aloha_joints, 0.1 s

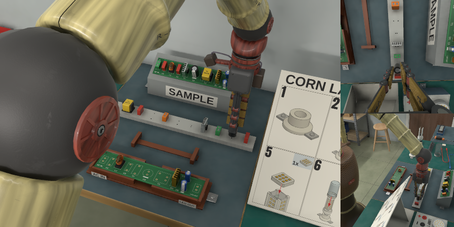R joints -4 40 20 69 0 51 82, 743 57 923, 0 0 -100, 97 22 0, 20. Torso joints 251. Camera 54 -182 1520, 66 41 -63, 55 -84 2
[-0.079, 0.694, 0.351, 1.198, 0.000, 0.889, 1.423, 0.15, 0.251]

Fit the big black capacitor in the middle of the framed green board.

[-0.088, 0.636, 0.348, 1.233, -0.002, 0.916, 1.364, 0.12, 0.251]
